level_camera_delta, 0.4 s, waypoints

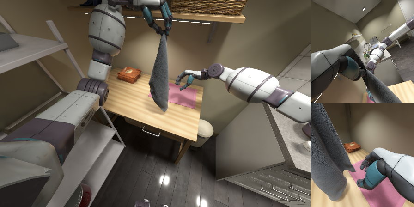R 184 483 617, -55 83 -11, -31 -9 95, 40, tips 21 28 153, 30 88 154, 6 88 154. L 42 137 574, 49 87 -9, -85 50 18, 0, tips 22 -51 152, 28 -70 155, 6 -65 152. Base. Head 12 48. Camera 1506, 0 74 67, 100 0 0

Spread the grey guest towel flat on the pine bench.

R471501519498482501501t500500500i500500500m500500500 L499500501500499500501t502477490i500520492m501504498 B501500500
